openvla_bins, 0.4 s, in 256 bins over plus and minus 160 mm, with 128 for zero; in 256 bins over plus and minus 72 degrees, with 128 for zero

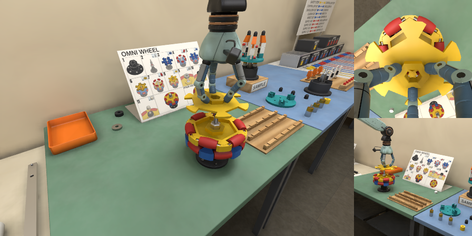R 99 -58 438, 2 85 52, -89 -22 41, 43, tips 0 -29 146, 26 15 146, -25 14 146. Base. Camera 376, -2 -86 -51

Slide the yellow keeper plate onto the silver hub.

131 142 128 128 126 127 50 128 128 128 128 128 128 128 128 128 128 128 128
